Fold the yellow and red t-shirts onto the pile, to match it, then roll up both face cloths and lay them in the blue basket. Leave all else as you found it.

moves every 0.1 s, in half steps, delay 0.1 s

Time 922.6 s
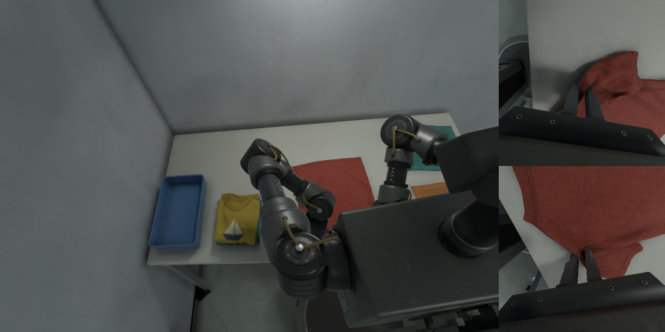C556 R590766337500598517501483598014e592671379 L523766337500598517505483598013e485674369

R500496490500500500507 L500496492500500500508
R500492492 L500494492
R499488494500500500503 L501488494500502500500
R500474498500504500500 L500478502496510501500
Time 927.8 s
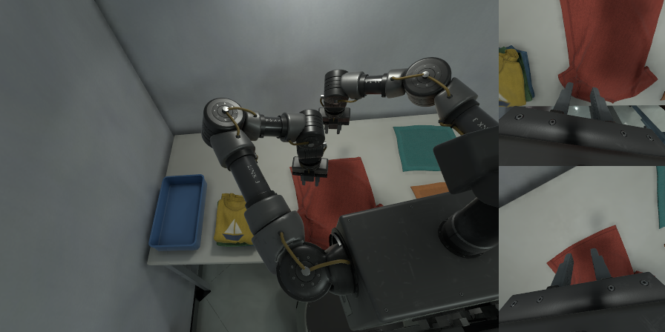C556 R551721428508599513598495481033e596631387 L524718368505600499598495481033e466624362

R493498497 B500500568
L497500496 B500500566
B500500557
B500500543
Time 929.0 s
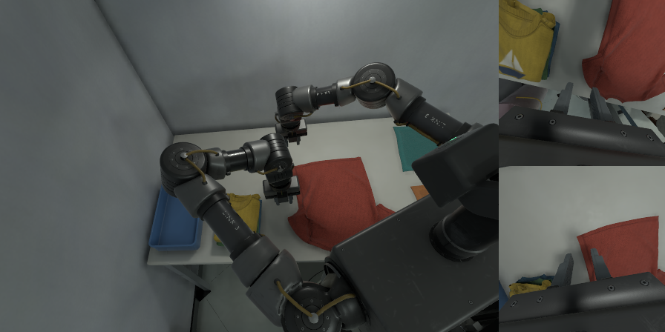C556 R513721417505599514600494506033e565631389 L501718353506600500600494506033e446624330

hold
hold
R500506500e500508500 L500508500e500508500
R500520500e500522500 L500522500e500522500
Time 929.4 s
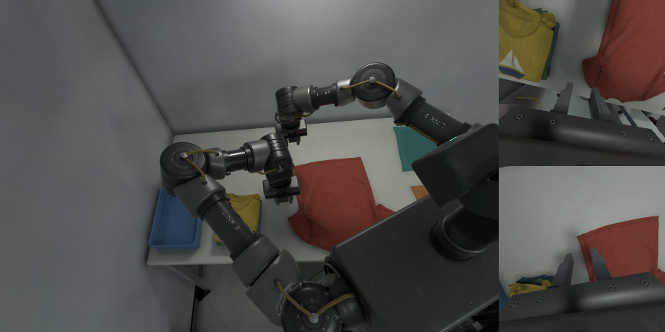C556 R513721417505599514600494506033e565631389 L501718353506600500600494506033e446624330

R500538500e500538500 L500538500e500538500
R500552500e500550500 L500550500e500550502
R500556500e498552500 L500554500e500552502
R500554500e498550500 L500554500e500552502
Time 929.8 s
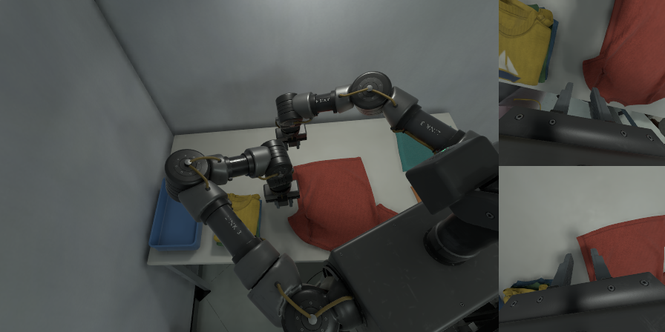C556 R513728417505599514600494506033e565638389 L501725353506600500600494506033e446631330

R500544500e500544500 L500546500e500546500
R500544498e500544500 L502544498e500546500
R500542500e500544500 L502542498e500544500
R500542500e500542500 L500542500e500542500
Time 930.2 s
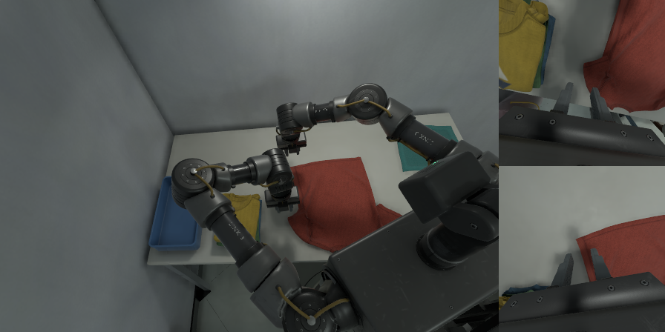C556 R513739417505599514600494506033e565647389 L501736353506600500600494506033e446641331

R500538500e500540500 L500538500e500540500
R502532500e502534500 L500532500e500532498
Re502522500 Le499520496
R500504500
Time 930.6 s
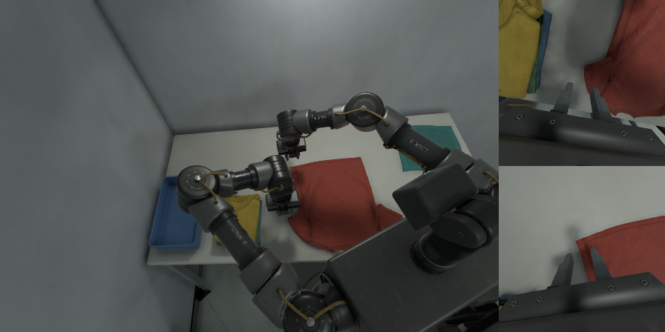C556 R513746417505599514600494506033e565655389 L501743353506600500600494506033e446649331

hold
hold
hold
hold
R502516498498500500500 L504518501500498500500
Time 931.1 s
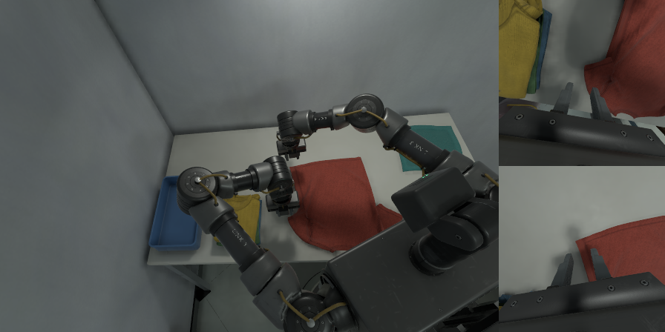C556 R513746417505599514600494506033e565656389 L501743353506600500600494506033e446649330

R501530496496498499500 L509536502500496498500
R501542496494498499500 L513548503499496496500
R500540498494496499500 L511546506501496496500
R499540496494498501500 L511546504502496498500
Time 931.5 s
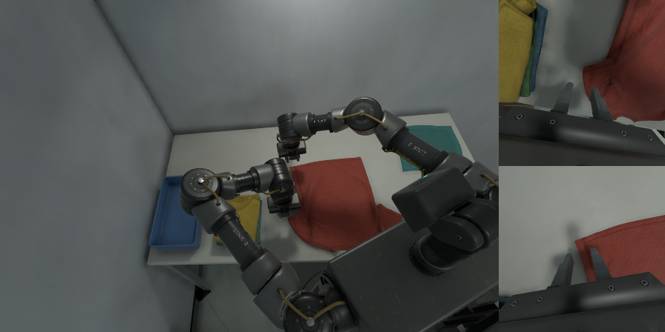C556 R513751417505599512600494507033e564660389 L503749353507600500599493508033e447654332

R501538496494498501500 L511544504502494498500
R501540496494498499500 L513544503
R501540496494496499500 L513544503502494498500
R499540496494496499500 L511546504502496498500
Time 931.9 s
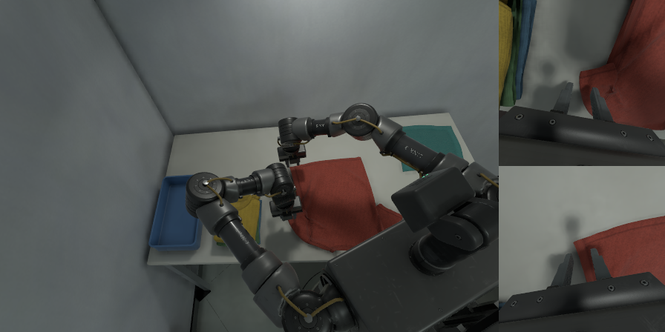C556 R513759416505600508599495509033e563666389 L505758354509600501599491511033e448662334

R502536498 L509542504499496496500
R502524498498500500500 L507528503500498498500
R500510498498500500500
hold
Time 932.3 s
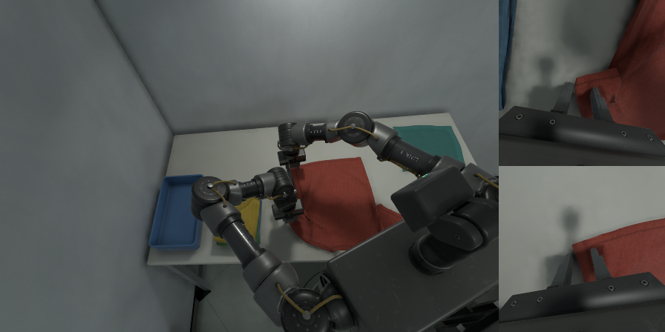C556 R513765416505600505599494511033e562672387 L507765355510599501598490514033e449670335

hold
hold
R500502500 L500502500
R502506500 L500506500
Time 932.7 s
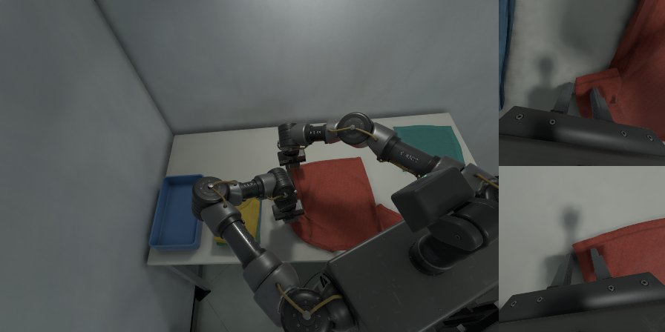C556 R513766416505600504599495511033e561672387 L507766355510599501598490514033e449670335

R502510500 L500510500e502504502
R500510500 L500510500e502504502
R500510500e497518496 L500510500e498504502
R500512500 L500512500500498500500e500508500
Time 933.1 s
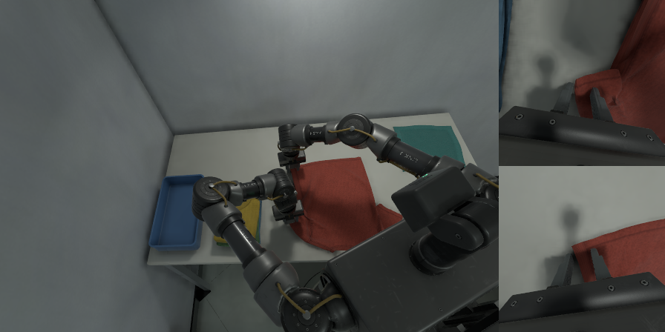C556 R513767416505600504599495511033e561673387 L507768355510599501598490514033e449670335

R500512500 L500510500
R500512500 L502512498
R502510500 L500510498
R500498500 L500500500
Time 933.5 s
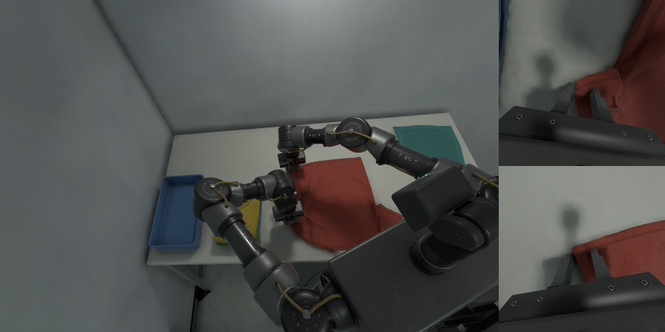C556 R513769416505600504599495511033e560676386 L507769355510599502598490515033e449672335

hold
hold
hold
hold
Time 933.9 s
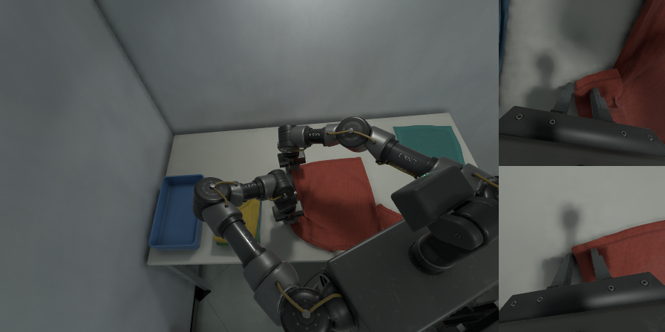C556 R513769416505600504599495511033e561676386 L507769355510599501598490515033e449672335

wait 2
R502504500 L500502500
R502506500 L500504500
R500508500
R500508500
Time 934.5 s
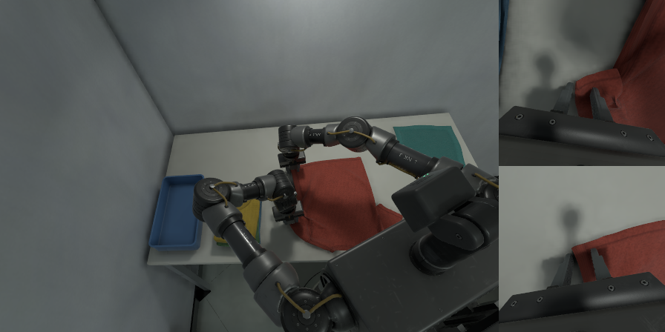C556 R513769416505600504599495511033e561676386 L507769355510599502598490515033e449672335

hold
R500506500500500500496 L500506498500500498496
R498506500 L498506498
R496506501500500500491 L496506499500500500491
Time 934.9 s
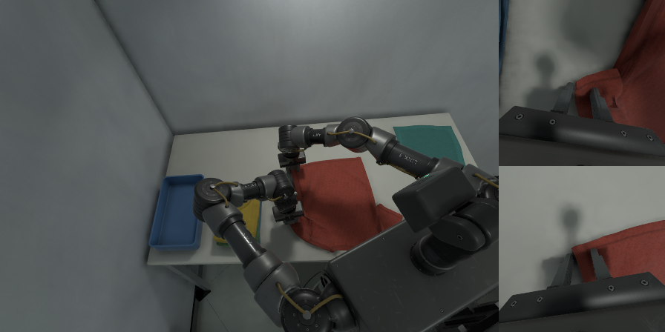C556 R513769416504600504599495511033e561676386 L507769355510599502598490515033e449672335

R494506499 L498504498
R494506499500500500496 L496504499500500500495
R494506499 L494504499
R491508498500500500494 L492504500500500498495
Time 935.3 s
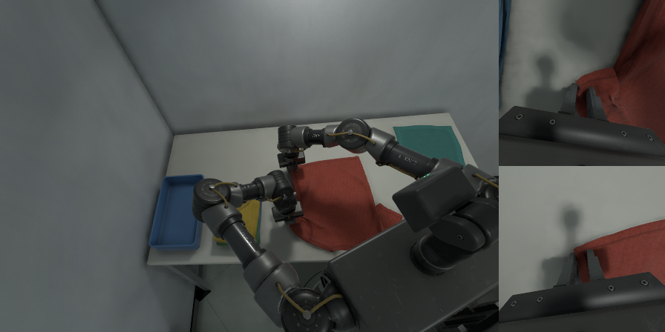C556 R513769416505600504599495511020e560676385 L506769355510599502598490515019e448672335

R491506498 L492506500
R491506498500500500495 L492506500500500500495
L492506500
R494508499500500500497 L492504500498500502497
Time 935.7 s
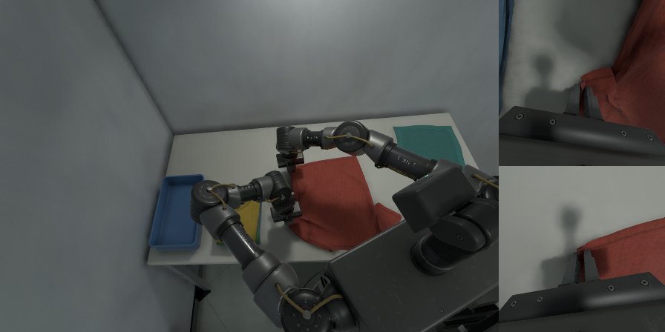C556 R512769415505600504599494511010e558677383 L505769354511599502598488515010e447672333

R492506500 L492506500
R492506500 L492506500500500502495
R492508500500498500495 L491506498500500500500
R494508499 L491506498
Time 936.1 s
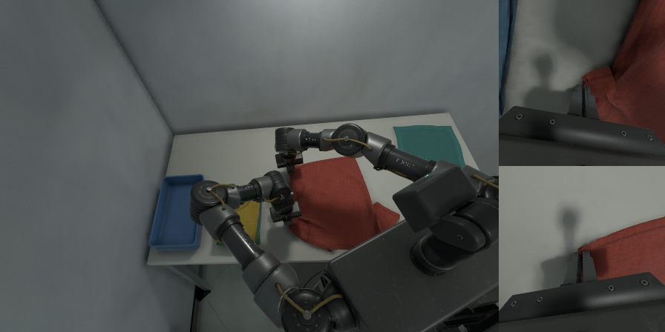C556 R511769415505600504599494510006e556678382 L504769354511599502598489515002e447672333

hold
R496506499
hold
R498508498
hold
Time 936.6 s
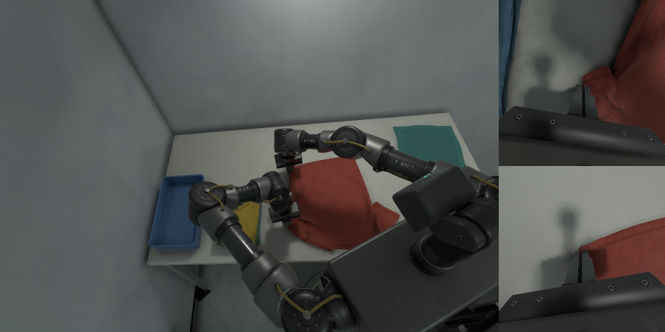C556 R510769415505600505599494511003e555678380 L504769354511599502598489515002e446672332

hold
R500504500497500505500 L498492500499500506500
R500498500496500511500 L500480502498500511500
R502492500497500513500 L507470503497500513500
R504486501497500513500 L511464502497500513500
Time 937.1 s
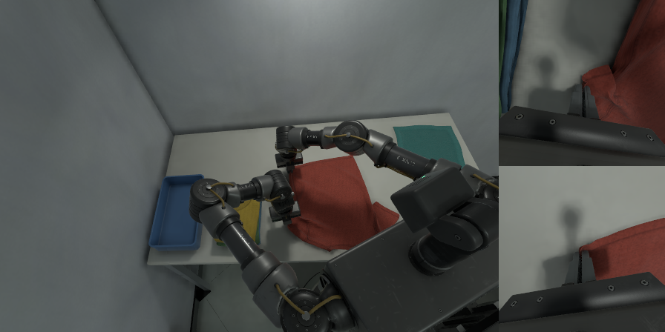C556 R510769415502600503599498511003e558677384 L503767354507600501599493515002e447670334

R506484501499500513500 L517458503499502515500
R508482500499500513500 L521458502499502513500
R512482499497500513500 L529458502499502513500
R515480503497498513500 L536458505499500513500e564454533
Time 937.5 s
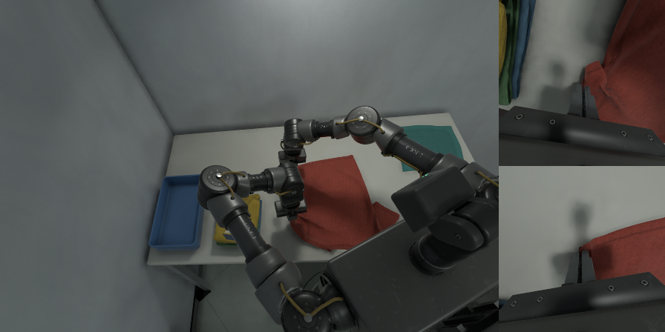C556 R511766415493600502599506511003e568673393 L507759355498600500599502514002e455663339

R519482502497498513500 L544460505497500513500e581440536
R521482502499500513500 L548462506497500513500e591442534
R525484501497500513500 L555468507499500513500e590454530
R525484503497500513500 L559472506499500513500e593458525
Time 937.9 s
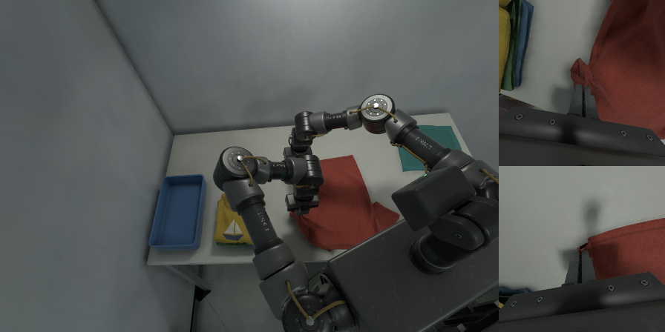C556 R515762416485599501598515511003e579670400 L516751356490599498598511514002e470652346

R526486505497500513500 L563478507499500513500e607458522
R525490503498500511500 L563482507499502513500e600468518
R519494502 L542490505e566488511
R508498500499500504500
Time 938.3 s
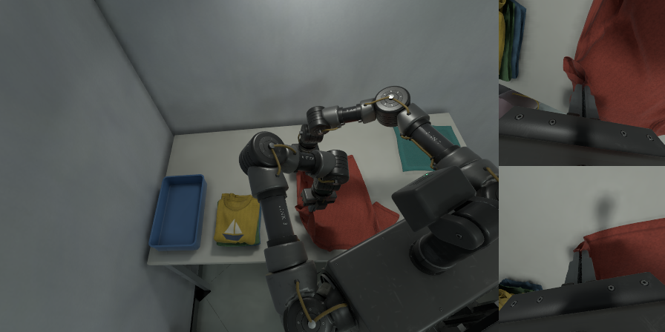C556 R520760416477597499597523511003e591669405 L528747357481598498597519513002e489644351

L498500500
R496502499500500500500
hold
hold
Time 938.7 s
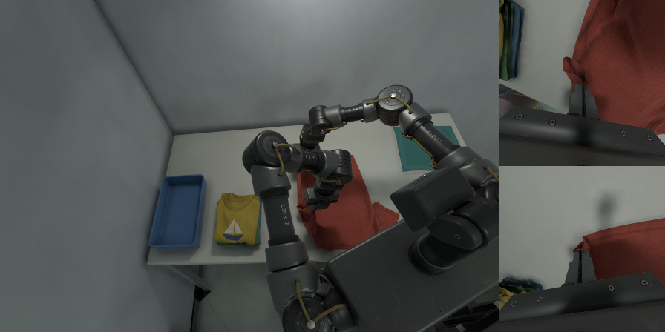C556 R520760416476597499597524511003e593669406 L528747357481598498597519513002e492644351

hold
hold
R500500500
R502500500
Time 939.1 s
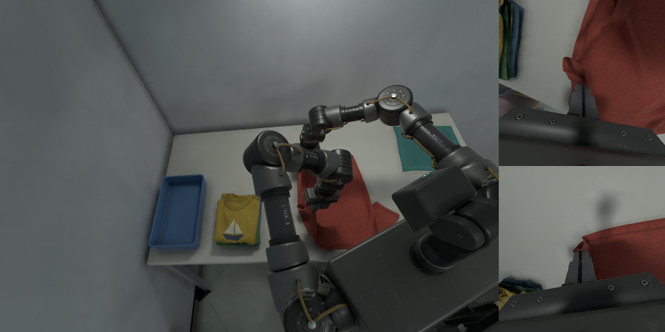C556 R520760417476597499597524511003e593669406 L529747357481598498597519513002e492644351

hold
hold
hold
hold
R498500498
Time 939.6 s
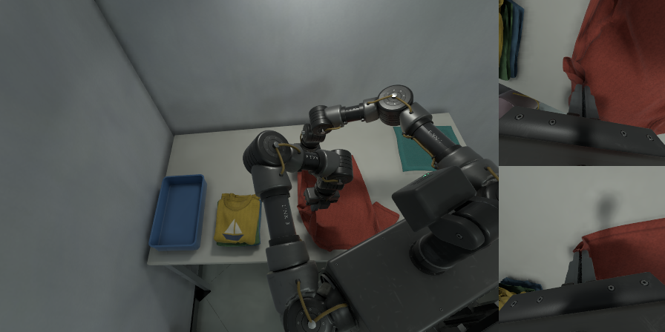C556 R521760417476597499597524511003e593669406 L529747357481598498597519513002e492644351

R496500499 L498500498500498502500 B500500498
R493500497500498500500 B500500495
R493500497 L495500497 B500500491
R493500497 L495500497500498500500 B500500489
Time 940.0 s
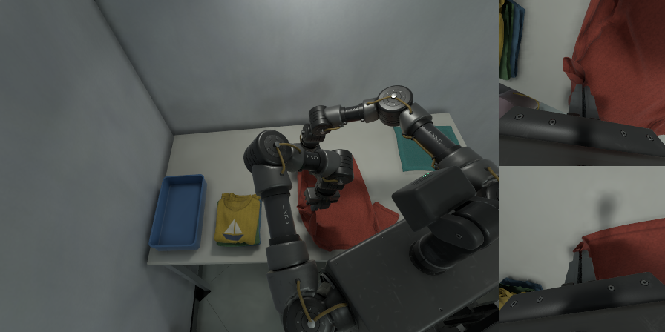C556 R521760417477597499597523511003e593669406 L529747358481598498597519513002e493644352

R489500496500498500500 L493500495 B500500486
R482500492500496500500 L491500494498496500500 B500500484
R476500491500494502500 L486500491498496500500 B500500482
R471500490500494502500 L481500490500494500500 B500500481
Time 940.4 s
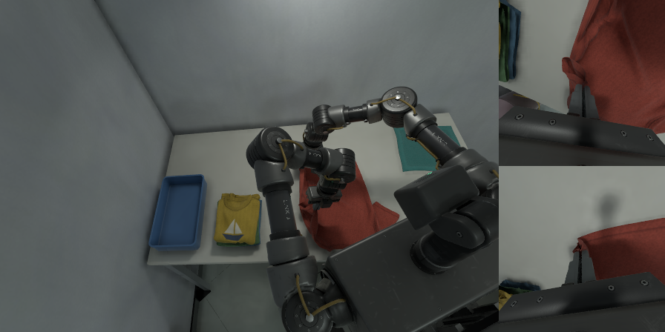C556 R524760418477597499597523509003e595669404 L531747358481598498597520511002e494644354

R467500489500494500500 L480500490500494500500 B500500479
R462498485500494500500 L477500488500492500500 B500500477
R460498484500492500500 L477500487500492500500 B500500476
R458500484500492502500 L475500487500492500500 B500500476
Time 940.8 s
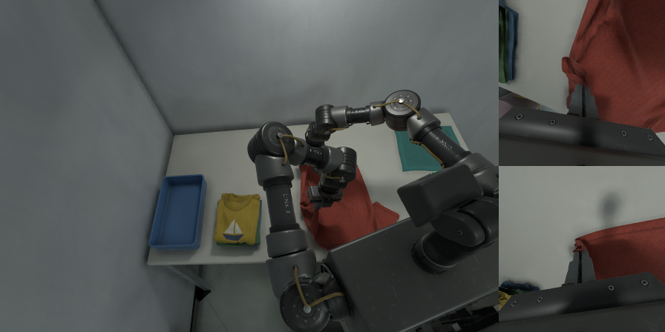C556 R526760418477597500597523507003e597669401 L532747359481598498598519510002e495644359

R454500485500490500500 L475500487500492500500 B500500476
R452500484500490500500 L472500485500490500500 B500500475
R452500484500490500500 L470500484500490500500 B500500475
R454500483500492500500 L470500486498490502500 B500500477
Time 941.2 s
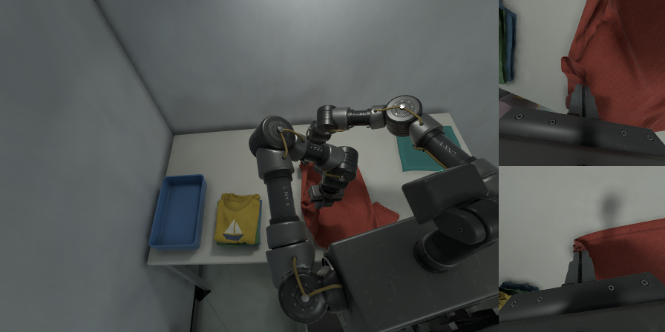C556 R527760419477597500597523507003e596670396 L533747359481598499598519509002e496644363

R452500484500492502500 L472498485498490502500 B500500478
R452500484500490502500 L472498485500490500500 B500500478
R454500485500490500500 L472500485500492500500 B500500479
R456500485500492500500 L475500487500492500500 B500500482
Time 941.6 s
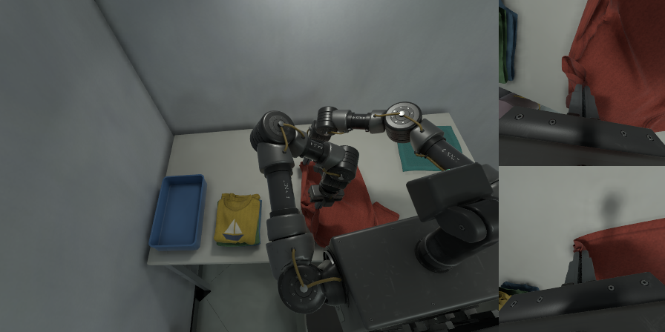C556 R527760419476597500597524507003e595671390 L532747359481598498598519509002e496644368

R458500484500492500500 L477500487500492500500e481494496 B500500485
R463500487500492500500 L477500488500492500500 B500500486
R467498489500494500500 L480500490500494500500 B500500488
R472498492502496500500 L484500491500496500500 B500500491
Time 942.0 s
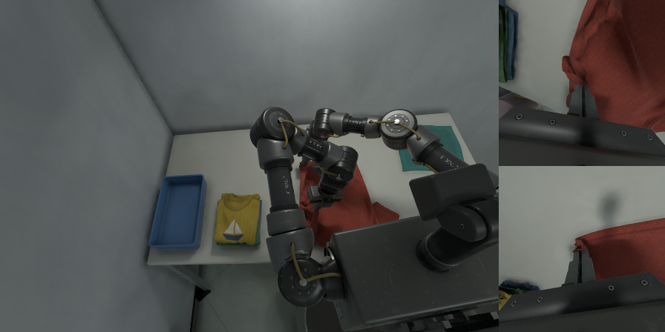C556 R526760418477597499597523508003e591672384 L532747359481598498598519510002e496644371

R476500491500496502500 L486500493500496500500 B500500494
R478500492500496502500 L489500494500496502500
R485500495500496500500 L489498496500496502500
R487498495 L493498495
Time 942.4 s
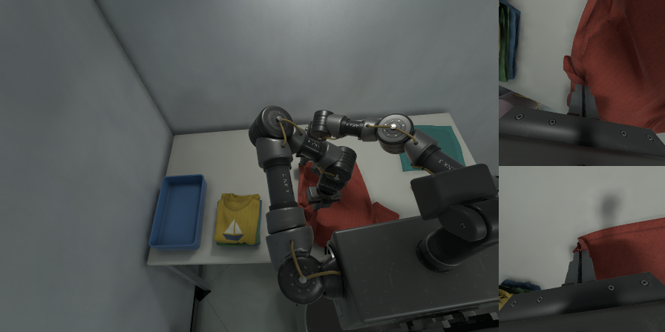C556 R523760417476597499597524509003e588673381 L530747358481598498597519511002e496644372

R491500498500498500500 L493500497500498500500
R493500497 L497500496
hold
hold
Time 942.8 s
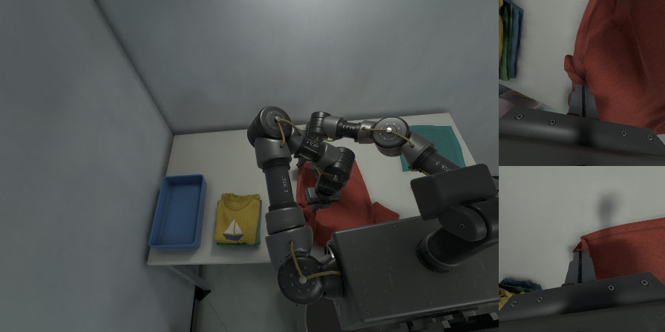C556 R522760417476597499597524511003e585673379 L529747358481598498597519513002e495644372

hold
hold
R508500500497500507500 L522500495
R515498501497498515500 L542500493
R519496502496498519500 L558500492498502502500
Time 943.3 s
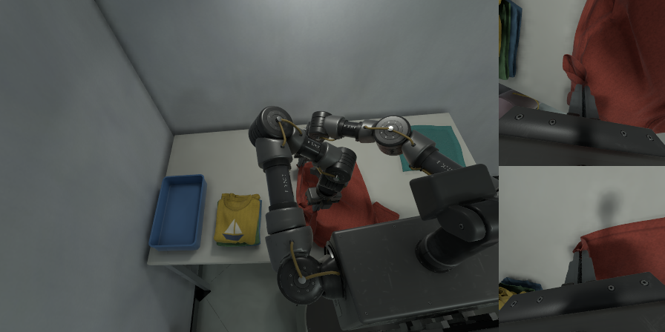C556 R522760417474597498596526511003e586673380 L531747357481598498597519513002e496644372

R521494502496498519500 L562500493499500504500
R518500500497498517500 L560508492499500506500
R516504501497498515500 L558518492500500510500
R516510501497500515500 L558528492499502513500
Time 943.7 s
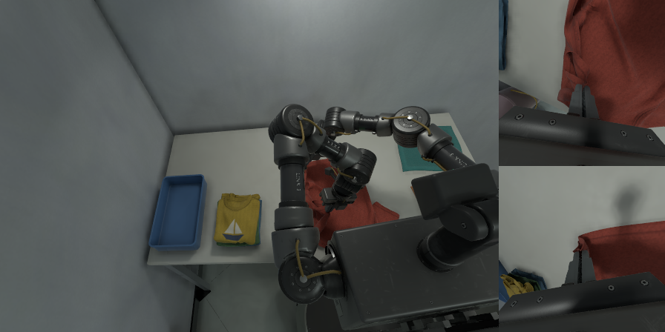C556 R526759417463593496592537511003e600674387 L543748356478597497597523512002e509645373

R519510502499500513500 L558534494499500513500
R519510502498500511500 L550536496499500513500
R513510501500500510500 L542536495499500513500
R510510500500500508500 L532534495499500513500
